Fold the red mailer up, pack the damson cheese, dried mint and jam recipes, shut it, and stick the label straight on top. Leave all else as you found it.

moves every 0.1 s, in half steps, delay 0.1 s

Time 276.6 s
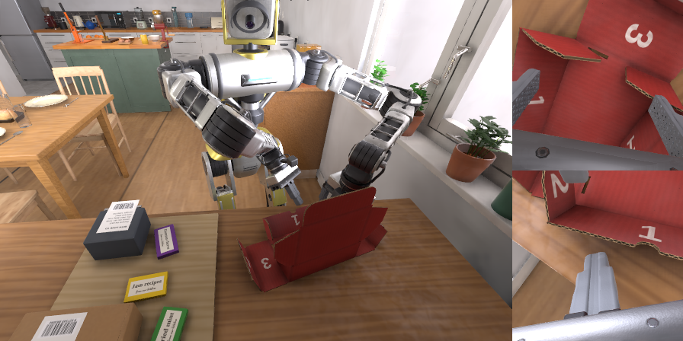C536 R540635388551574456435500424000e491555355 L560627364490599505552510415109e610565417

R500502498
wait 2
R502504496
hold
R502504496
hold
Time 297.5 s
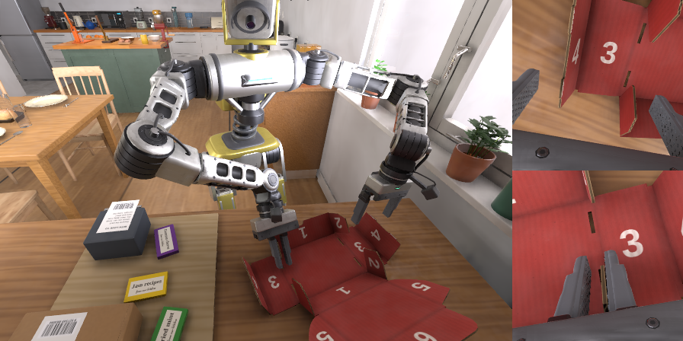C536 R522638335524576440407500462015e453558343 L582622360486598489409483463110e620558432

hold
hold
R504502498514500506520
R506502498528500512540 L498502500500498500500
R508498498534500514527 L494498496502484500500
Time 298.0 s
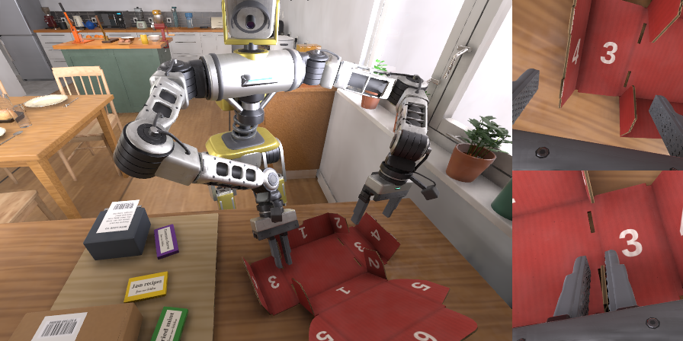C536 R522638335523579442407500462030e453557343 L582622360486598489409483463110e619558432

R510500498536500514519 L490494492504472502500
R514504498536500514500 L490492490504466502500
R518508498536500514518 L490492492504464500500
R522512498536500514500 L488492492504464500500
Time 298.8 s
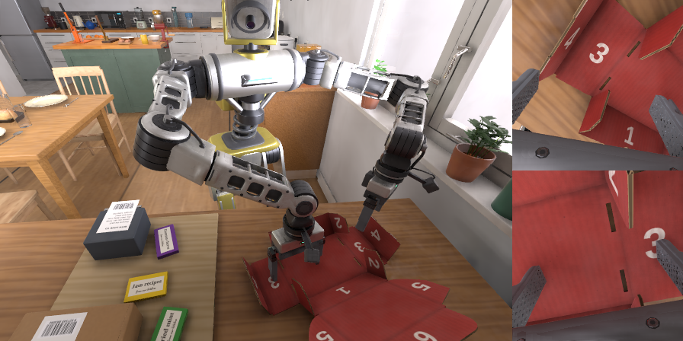C536 R530640333503600491408499462110e463555344 L578619357490599489434485426110e617558427

R504516500506500502500 L488494492504464502500e494494488
R500518500 L488496492504464502500e494494488
R498518500500500500500 L490496492504464500500
R498512506 L490498492504466500500
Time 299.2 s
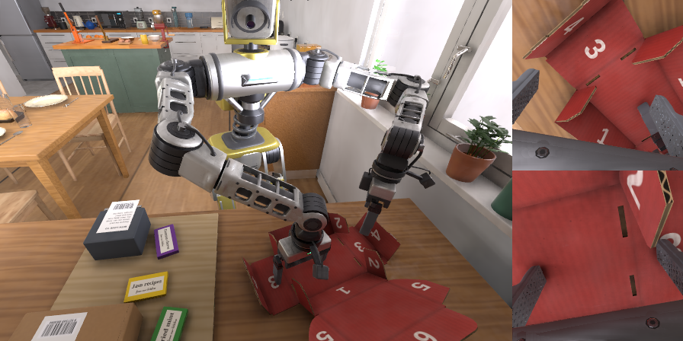C536 R531643333500600500408500461110e467558345 L576617355492599490456487411110e616557424

R496512512 L488502492504466502500
R492512524500502500500 L488504492506464502500
R486512534 L488502492506464502500
R484514542502502502500 L490502492504464500500
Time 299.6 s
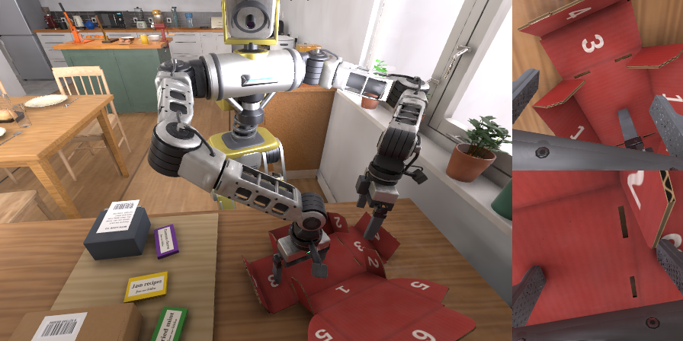C536 R531643335500600499408500462110e466558345 L573617354493599492481490402110e614557420

R482514544502504502500 L490502492504466500500
R482514544 L488502490504466502500
R482514540502502502500 L488502490504464502500
R486514534 L488502492504464500500
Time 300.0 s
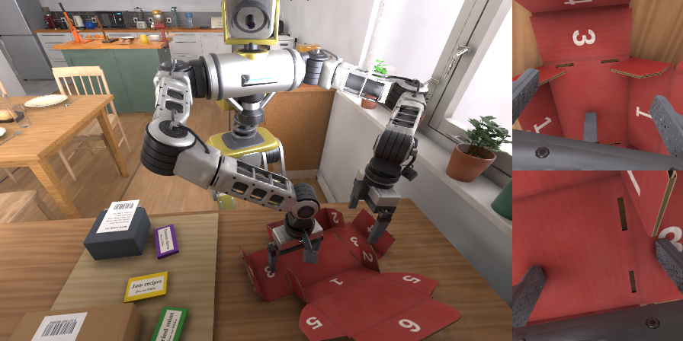C536 R528643342500600499407500464110e463557344 L571618352495600493508494400110e611558417

R488514524 L490500492504466500500e490496486
R492518516 L490500492504466502500e490494486
R494524510 L488502492504464502500
R494530510 L488502492506464500500
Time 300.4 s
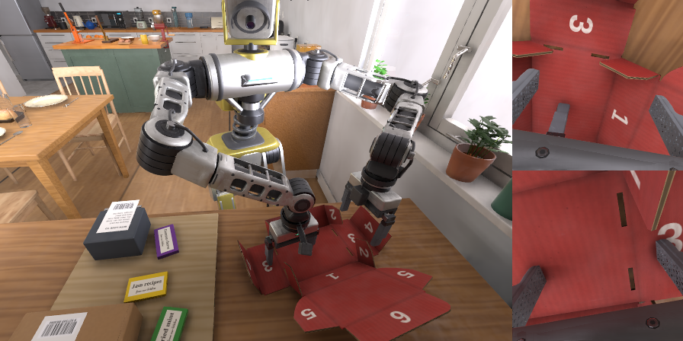C536 R527643346500600499406500465110e462557344 L569618350495600495534497406110e609558414

R494534510 L490502492506468500500
L494502494502480502500
hold
L502502498500500500500
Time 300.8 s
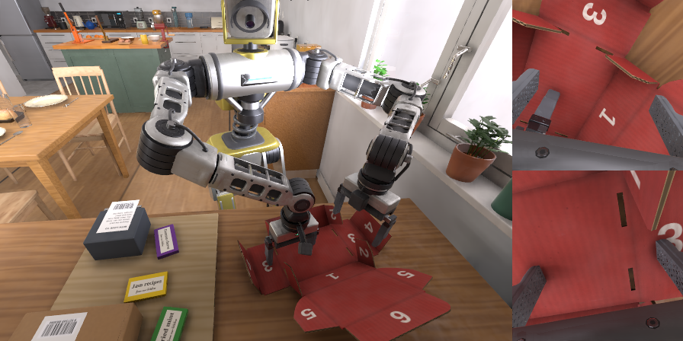C536 R527643346501600499406500465110e462557344 L566618349496600497554500416110e607558412

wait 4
L502500498
hold
hold
hold
L506516490
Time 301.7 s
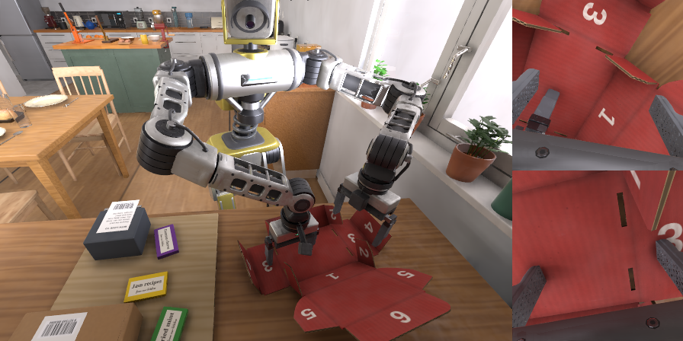C536 R527643346500600499406500465110e462557344 L566618349496600497554500416110e607558412

L508528482500502500500
L508534480502504500500
L508532484
L504528490500502500500
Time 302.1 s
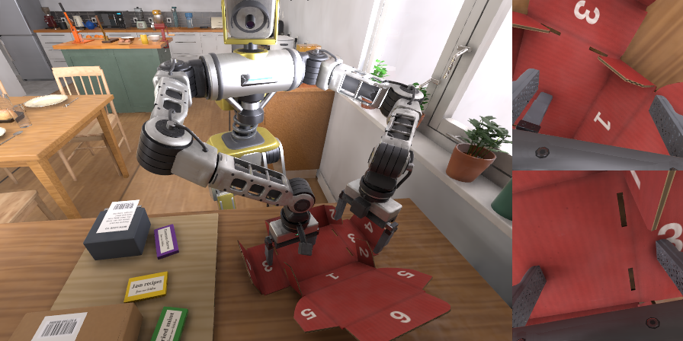C536 R527643346500600499406500465110e462557344 L568622347496600498553500415110e605560410

L502524496
L500518502
L498510508502500502500
L492500524512500508500
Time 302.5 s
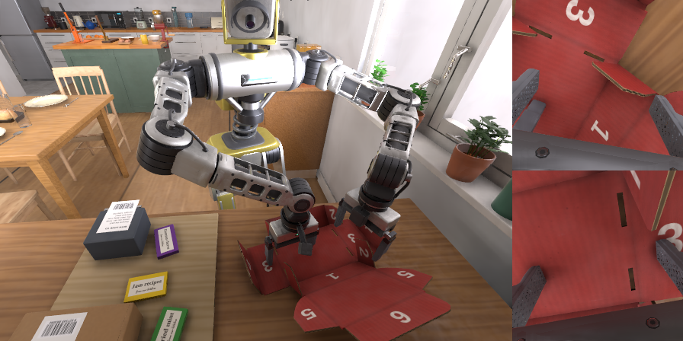C536 R527643346500600499406500465110e462557344 L568627346496600498552500415110e604563410

L488494540520500512500
L486500548518502510500
L484510548512502506500e514502516
L486520546510500504500e514506518
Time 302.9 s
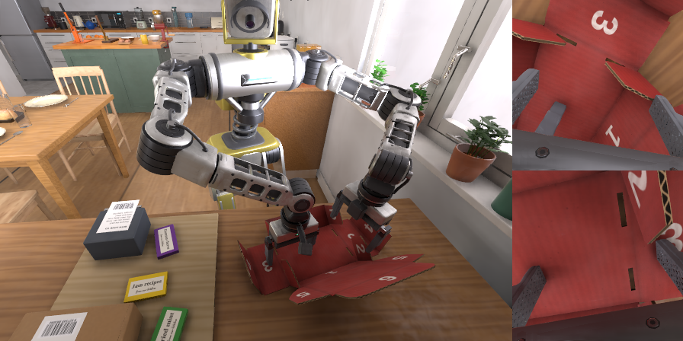C536 R527643346501600499406500465110e462557344 L566625353490599506551510415110e606563412

L488526540e512510518
L490532534e508514514
R496530506504502502500 L494536528e504516510
R500512496 L498532518e500516506
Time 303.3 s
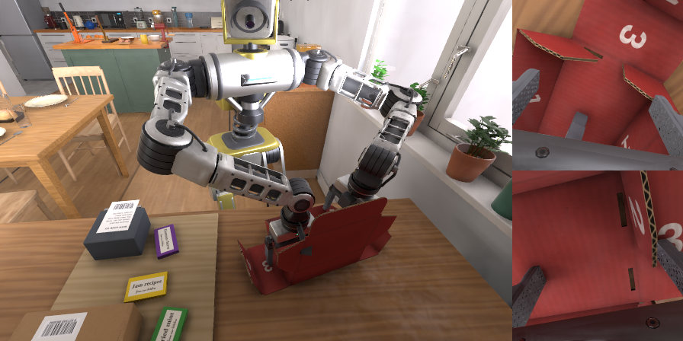C536 R527643346501600499406500465110e462557344 L563627361489599507551511415109e609563416

R504486484502504502500 Le498512502
R494452486498504500500
R482426500496500496489 L498528516
R478424518492496494500e458442492
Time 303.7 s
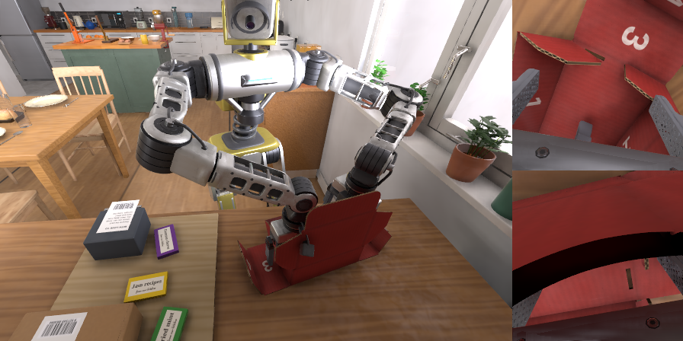C536 R527639344500600499406500466110e461554343 L562627361490599504551509415110e610563417

R484434530488492492468e470446498
R500454544484486490500
R512472556480482486476 L498528516514500506500
R522484560476480484500
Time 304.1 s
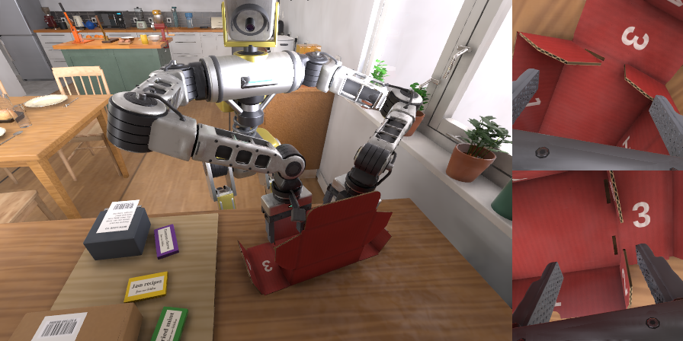C536 R524625351507599491408502460073e454544342 L562627361490599504551508415110e610564417

R522492562476480484481
R522502562476480486500
R519510564476480486483
R521514566478480484500
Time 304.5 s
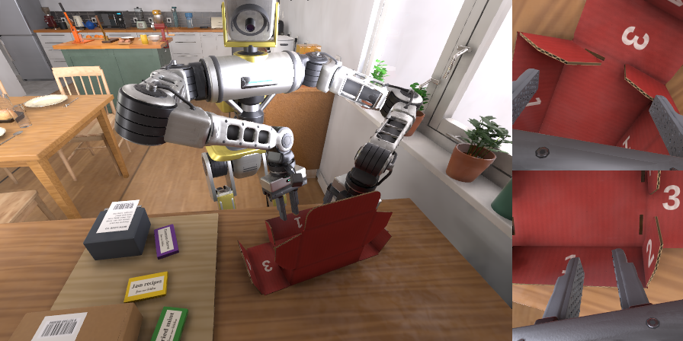C536 R528622364521594475416504446029e460542343 L562627361490599504551508414110e610564417

R521516564478480484487
R526518558476480484500
R530520552476480484500
R536524542476480484500
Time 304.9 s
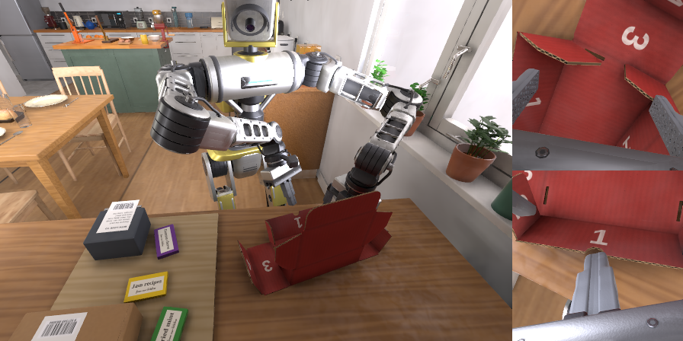C536 R532625378537585463426503433000e473548346 L562627361490599504551508414110e610564417

R540530532478482484500
R536538514486490490500
R528540502494496496500
R516528496500498500500
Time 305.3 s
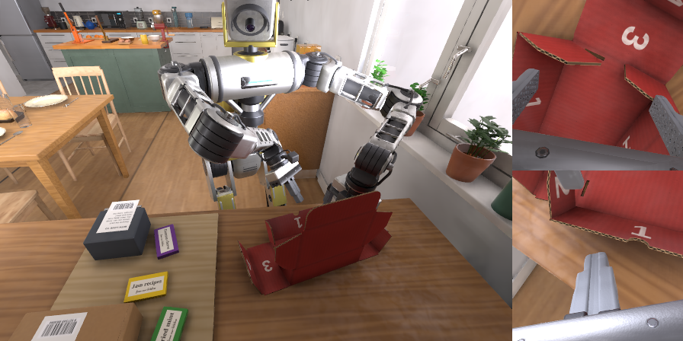C536 R540631385550575456434500425000e485556352 L562627361490599504551508414110e610564417

hold
hold
hold
R506494480
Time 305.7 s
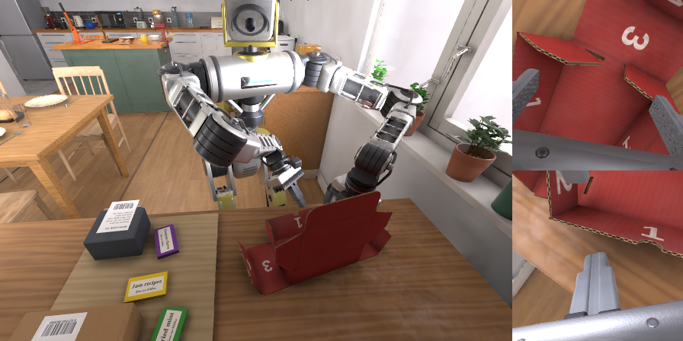C536 R542635385551574456435500424000e486558352 L562627361490599504551508414110e610564417

R512486462
R514484456
R514488462
R514496462
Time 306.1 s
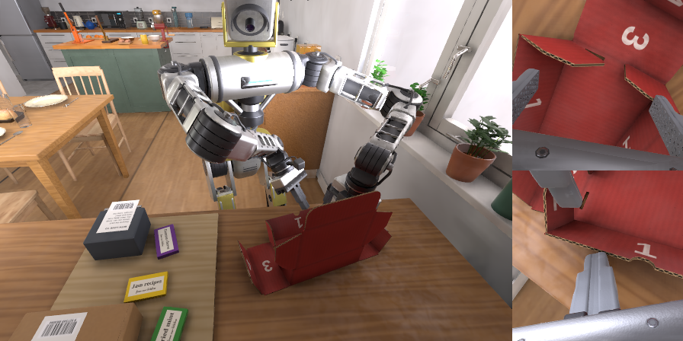C536 R543632380551574457435500424000e483554350 L562627361490599504551508414110e610564417

R512504464
R512512466
R512516466
R510510472
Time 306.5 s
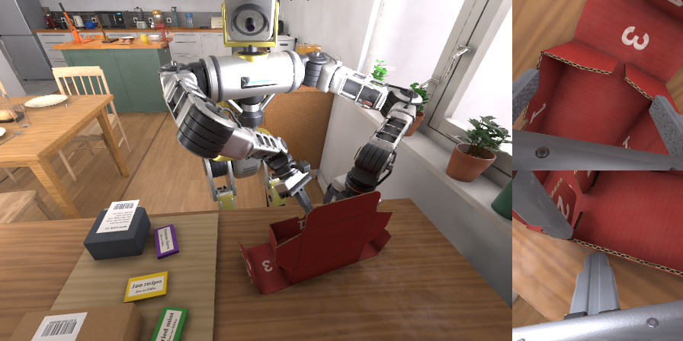C536 R546631373551574457435500424000e481552349 L562627361490599504551508414110e610564417

R508508476
R506508484
hold
hold
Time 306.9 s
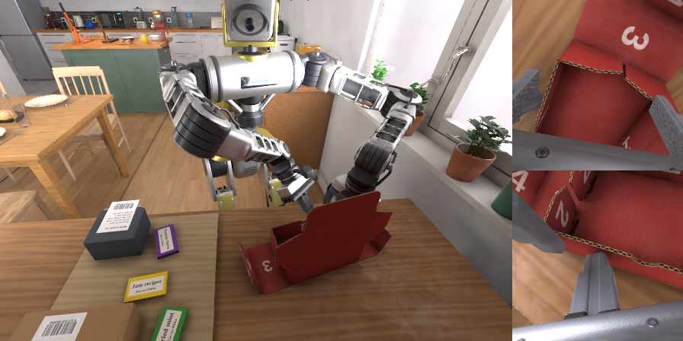C536 R547632371551575457435500424000e479551348 L562627361490599504551508414110e610564417

R506508482
R506508478
hold
R508506482
hold
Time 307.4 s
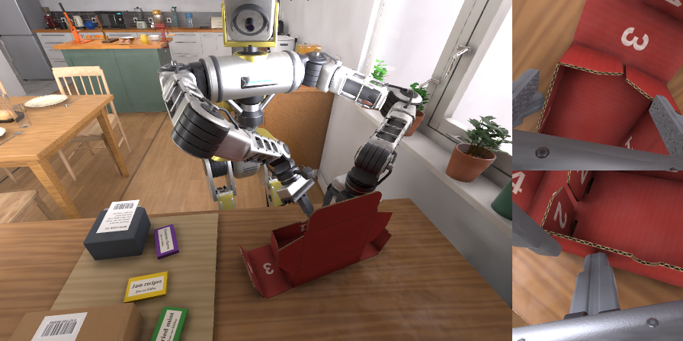C536 R547632370551575457435500424000e479551348 L563627361490599503551508415110e610564417

hold
L496534514504500498500
L496542514494500492500
L496544514490500492500
R508504488 L496540514492500494496
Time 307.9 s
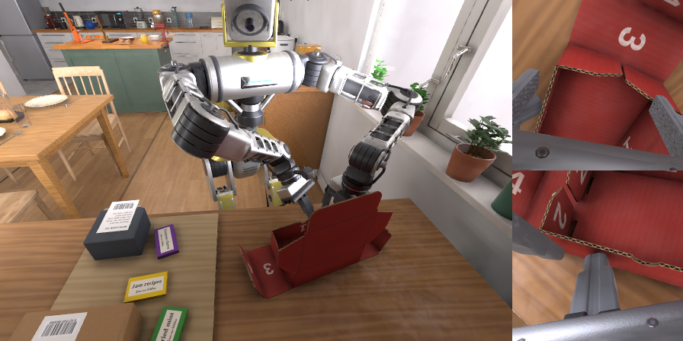C536 R547632369551575457435500424000e479551348 L563629361496600496552499415110e611565418

R504498496 L498536512500500498500
R500488506498502500510 L498530512510500504495
R492480518500502500506 L498528512
R478478522506504502510 L496528514514500506500
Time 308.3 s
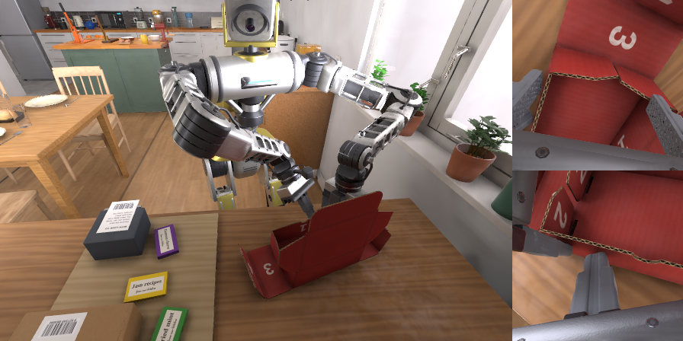C536 R547631370550575457435500424002e479551348 L563630360502599485552487416104e612565420

R458478510518510506500
R442474492526518510514
R436472473530520510500
R434476461530520510520
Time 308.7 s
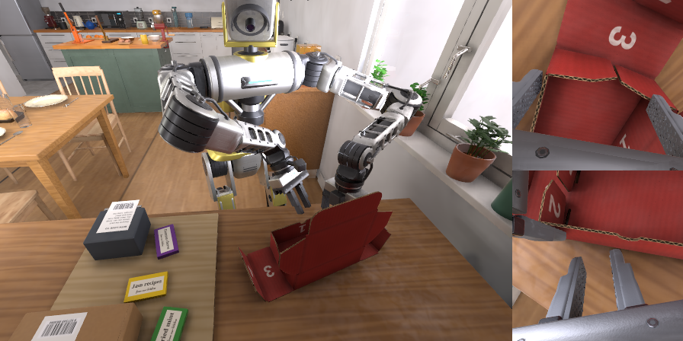C536 R538626372544581462429505430026e472546346 L563630360502599486552487416104e612565419

R436482443530520512500 L498528514
R439490426530520512520
R439494416528518510500
R441496412528518510521
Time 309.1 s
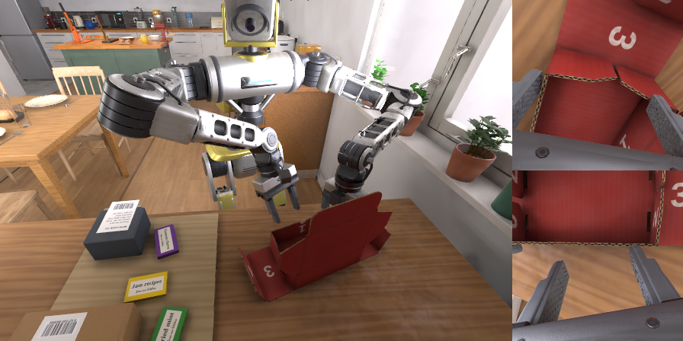C536 R524621360532591475419513443066e451537343 L563630360502599486552487415104e612565419

R445498412528518510500
R447502414526518510522
R453508414526518510500
R461512420524516510500
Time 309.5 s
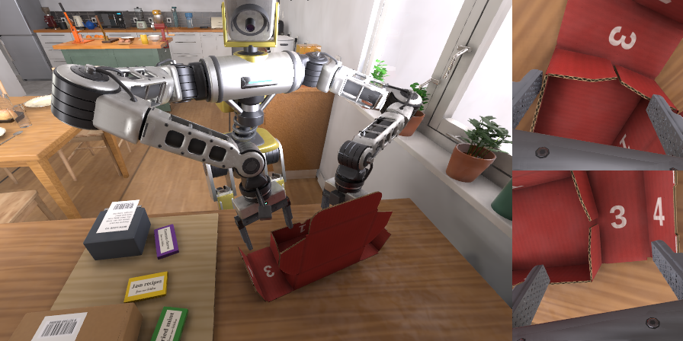C536 R511620342523597491411517458110e434535345 L563630360502599486552487415104e612565419

R476508450516510508500
hold
R502502498
hold
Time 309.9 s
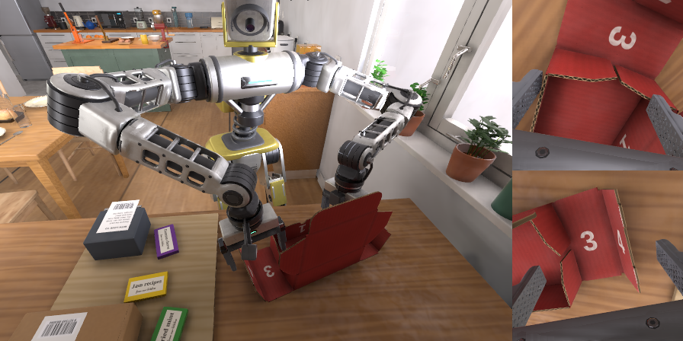C536 R506622331518598501407517468109e432538345 L563630360502599486552487415104e612565419

R502504496500498498500
R508518484502492494500
R516532474504488490500
R526536484504492488500
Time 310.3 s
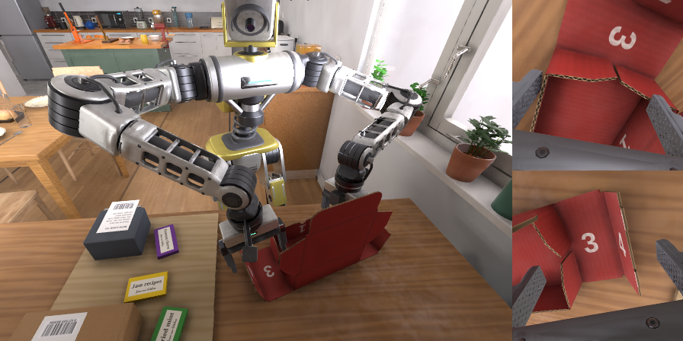C536 R506623329520598502408519465109e432540345 L563630360502599486552487415104e612565419

R530536502504498492500e520518494
R530538510500500502500
R526542508496500514500
R520548506492500522500
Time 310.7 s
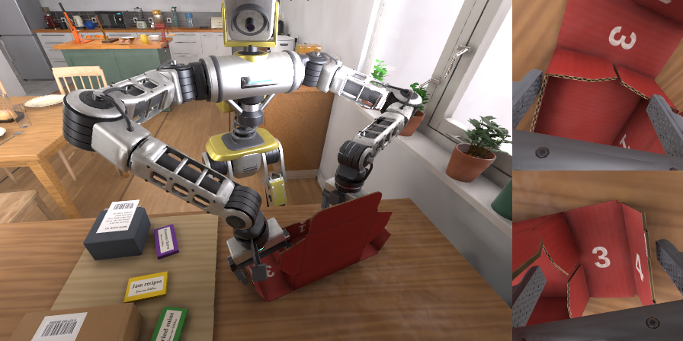C536 R512631329524597505410524463109e437545343 L563630360502599486552487415104e612565419

R518552508492498524500
R518552510498496522500
R512538502500498518500
R508522502
